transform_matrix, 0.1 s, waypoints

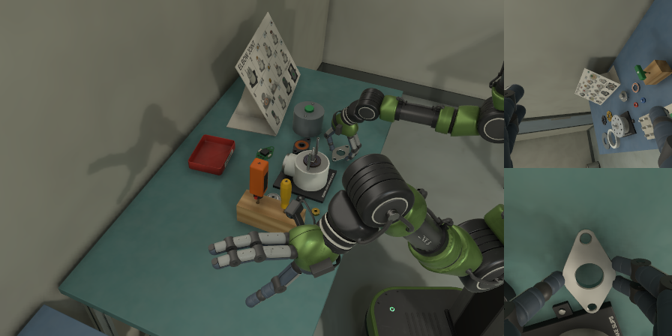R 402 -388 859, -2 1 -100, -78 62 2, 48, tips 0 -32 145, 12 32 146, -12 32 147. L 717 391 1312, 92 25 -32, -31 -8 -95, 126, tips 0 75 145, 12 -74 147, -12 -74 147. Base. Camera 698 749 1888, 0 -72 -70, -100 -1 0
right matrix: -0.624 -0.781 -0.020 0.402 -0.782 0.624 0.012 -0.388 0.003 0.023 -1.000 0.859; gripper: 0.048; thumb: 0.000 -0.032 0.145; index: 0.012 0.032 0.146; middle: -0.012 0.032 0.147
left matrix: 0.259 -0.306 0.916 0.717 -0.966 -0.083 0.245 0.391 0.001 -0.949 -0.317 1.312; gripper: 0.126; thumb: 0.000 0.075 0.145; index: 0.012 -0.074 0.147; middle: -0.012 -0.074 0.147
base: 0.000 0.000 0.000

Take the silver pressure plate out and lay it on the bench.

right matrix: -0.631 -0.775 -0.015 0.402 -0.776 0.631 0.012 -0.388 0.000 0.019 -1.000 0.839; gripper: 0.034; thumb: 0.000 -0.007 0.137; index: 0.012 0.011 0.140; middle: -0.012 0.010 0.141
left matrix: 0.256 -0.309 0.916 0.717 -0.967 -0.081 0.243 0.391 -0.001 -0.948 -0.319 1.312
